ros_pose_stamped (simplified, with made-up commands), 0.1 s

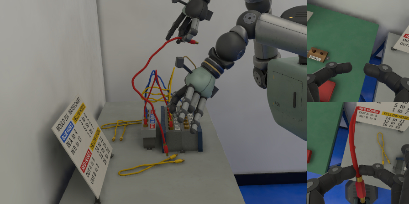R 547 15 548, 47 2 -88, 5 -100 1, 1, tips 0 -11 127, 23 78 145, 0 8 131, -23 88 140. L 673 307 403, 70 0 -71, 0 -100 1, 17, tips 0 18 129, 23 -103 129, 0 -16 131, -23 -101 131. Base. Camera 922 1191 726, -21 -93 -30, -97 24 -5
right_pose: {position: {x: 0.5469, y: 0.0151, z: 0.5483}, orientation: {x: -0.970, y: -0.025, z: -0.242, w: 0.002}}
right_gripper: {position: 0.0012}
right_thumb: {thumb_x: 0.0000, thumb_y: -0.0112, thumb_z: 0.1274}
right_index: {index_x: 0.0230, index_y: 0.0780, index_z: 0.1454}
right_middle: {middle_x: 0.0000, middle_y: 0.0077, middle_z: 0.1305}
right_ring: {ring_x: -0.0230, ring_y: 0.0885, ring_z: 0.1404}
left_pose: {position: {x: 0.6730, y: 0.3070, z: 0.4026}, orientation: {x: 0.924, y: 0.003, z: 0.381, w: 0.003}}
left_gripper: {position: 0.0168}
left_thumb: {thumb_x: 0.0000, thumb_y: 0.0181, thumb_z: 0.1288}
left_index: {index_x: 0.0230, index_y: -0.1030, index_z: 0.1289}
left_middle: {middle_x: 0.0000, middle_y: -0.0164, middle_z: 0.1306}
left_ring: {ring_x: -0.0230, ring_y: -0.1009, ring_z: 0.1308}
base: {forward: 0.0000, left: 0.0000, turn_left: 0.000}

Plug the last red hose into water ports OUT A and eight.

right_pose: {position: {x: 0.5469, y: 0.0150, z: 0.5485}, orientation: {x: -0.970, y: -0.025, z: -0.242, w: 0.002}}
right_gripper: {position: 0.0000}
right_thumb: {thumb_x: 0.0000, thumb_y: 0.0045, thumb_z: 0.1166}
right_index: {index_x: 0.0230, index_y: 0.0777, index_z: 0.1456}
right_middle: {middle_x: 0.0000, middle_y: -0.0190, middle_z: 0.1088}
right_ring: {ring_x: -0.0230, ring_y: 0.0887, ring_z: 0.1402}
left_pose: {position: {x: 0.6729, y: 0.3067, z: 0.4027}, orientation: {x: 0.924, y: 0.003, z: 0.381, w: 0.002}}
left_gripper: {position: 0.0175}
left_thumb: {thumb_x: 0.0000, thumb_y: 0.0178, thumb_z: 0.1287}
left_index: {index_x: 0.0230, index_y: -0.1022, index_z: 0.1298}
left_ring: {ring_x: -0.0230, ring_y: -0.1032, ring_z: 0.1285}
base: {forward: -0.0006, left: 0.0067, turn_left: -0.004}
